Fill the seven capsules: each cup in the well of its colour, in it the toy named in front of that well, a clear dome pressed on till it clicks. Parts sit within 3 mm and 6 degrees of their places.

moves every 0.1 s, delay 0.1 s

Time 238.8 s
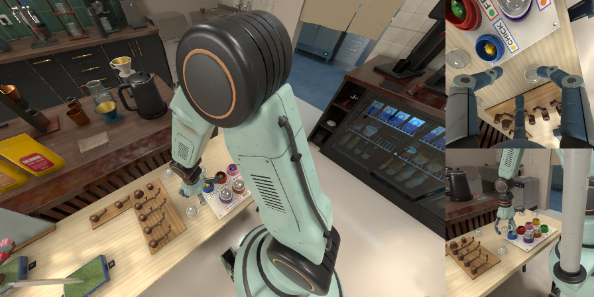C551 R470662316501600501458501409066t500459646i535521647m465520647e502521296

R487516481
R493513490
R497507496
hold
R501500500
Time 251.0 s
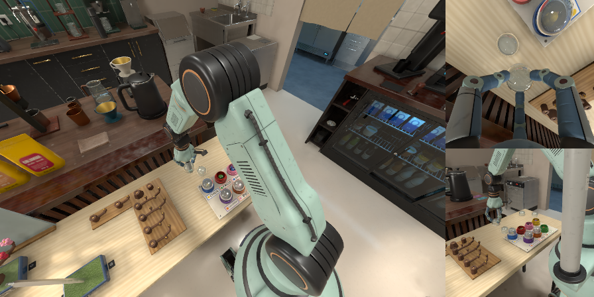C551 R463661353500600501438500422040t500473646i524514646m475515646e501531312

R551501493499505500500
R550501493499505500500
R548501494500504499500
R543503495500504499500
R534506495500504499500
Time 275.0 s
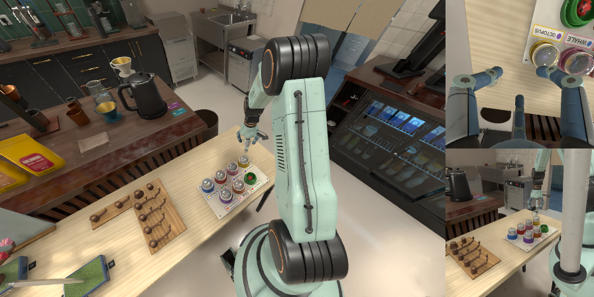C551 R532662391500600500405500469065t500459647i535520647m465520646e533535330

R511505547501502500500
R510510541501502500500
R507515530501502500500
R504517519501502500500
R501511509
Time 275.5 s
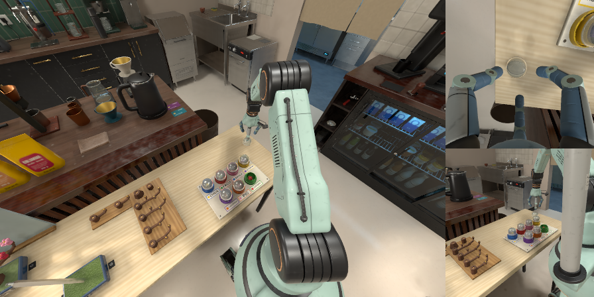C551 R537667412500600500404500473065t500459647i535520647m465520646e537550342

R500504502
hold
hold
R500508500t500505500i495498500m504498500
R500515501
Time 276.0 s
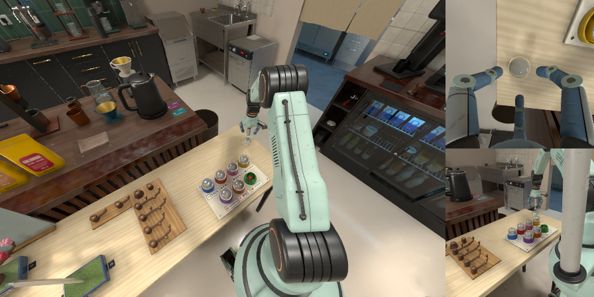C551 R538669414500600500403500474065t500459647i535520647m465520646e537553344

R499520501t500505500i495497500m504498500
R499521501t500505500i495497500m504498500
R500519500t500505500i495497500m504498500
R500513500t500505500i495497500m504498500
R500508499t500505500i495497500m504498500
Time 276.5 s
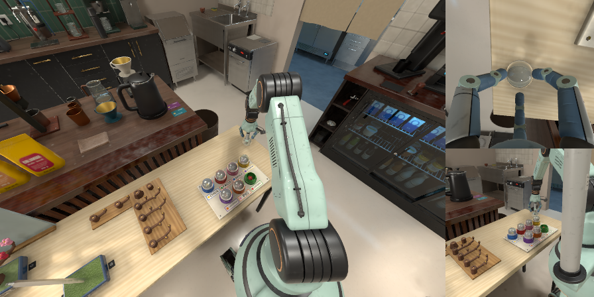C551 R538679414500600500403500474049t500468647i527516647m471517646e537560347

R500505500t500505500i495497500m504498500
R500503500t500502500i499500500m504498500
Rt500503499i495497498m504498499
Rt500509497i488492495m511494496
Rt500515494i481488491m518490492
Rt500516494i480488491m519489492
hold
R500500500m518490492
R500494500
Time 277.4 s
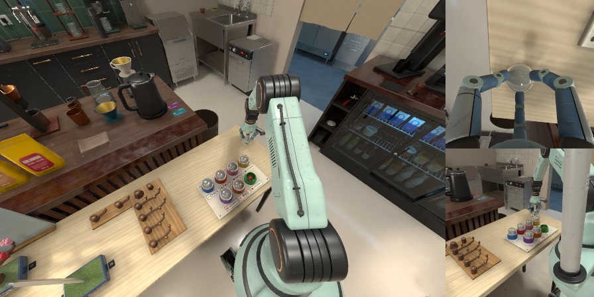C551 R537680414500600500403500474040t500472646i523514646m475515646e537561348

R500485499
R500475496500501500500
R500469491
R499466482500501500500
R499467471
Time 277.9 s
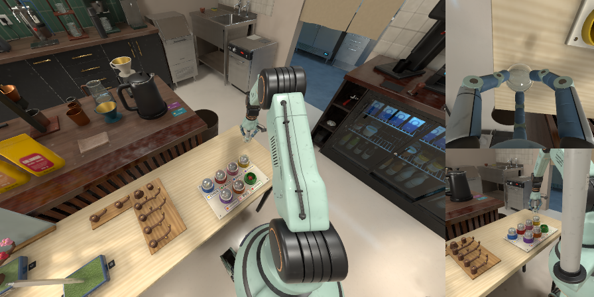C551 R537671412500600501403500475040t500472646i523514646m475515646e537553344

R499474460499502500500
R498483454499502500500
R498491451
R498496449499501500500
R498499448499502500500
